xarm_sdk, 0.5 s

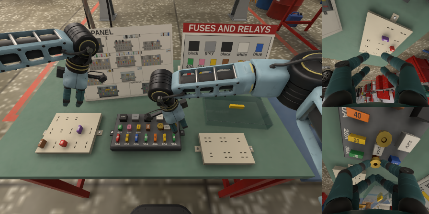R 424 -64 71, 8 -29 -95, 96 27 0, 17, tips 19 -16 130, 19 17 131, -19 5 127, -19 -5 127. L 468 314 160, -17 47 -87, -94 -35 0, 25, tips 19 20 131, 19 -21 131, -19 -21 131, -19 20 131. Base. Head 0 52. Camera 130 1 544, 62 0 -78, 0 -100 0
right.set_servo_cartesian([424.0, -64.1, 71.1, 179.8, 17.4, 105.6])
right.set_gripper_position(126)
right.move_thumb(18.6, -15.9, 130.2)
right.move_index(18.6, 16.8, 130.8)
right.move_middle(-18.6, 5.3, 127.2)
right.move_ring(-18.6, -4.9, 127.3)
left.set_servo_cartesian([467.9, 313.8, 159.6, 179.8, 29.9, -69.9])
left.set_gripper_position(187)
left.move_thumb(19.1, 20.1, 130.6)
left.move_index(18.6, -20.7, 130.9)
left.move_middle(-18.6, -20.7, 131.3)
left.move_ring(-18.6, 20.0, 130.7)
base.move(0.0, 0.0, 0.0)
head.move(0.0, 51.5)

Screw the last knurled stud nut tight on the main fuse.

right.set_servo_cartesian([406.6, -57.2, 71.6, 180.0, 17.7, 35.0])
right.set_gripper_position(9)
right.move_thumb(18.6, 10.6, 115.7)
right.move_index(18.6, -25.2, 102.8)
right.move_middle(-18.6, -23.2, 105.8)
right.move_ring(-18.6, 23.6, 105.8)
left.set_servo_cartesian([467.8, 313.7, 159.7, 179.7, 29.9, -69.9])
left.set_gripper_position(186)
left.move_index(18.6, -20.2, 130.9)
left.move_middle(-18.6, -20.8, 131.4)
left.move_ring(-18.6, 20.4, 130.8)
base.move(0.0, 0.1, 0.0)
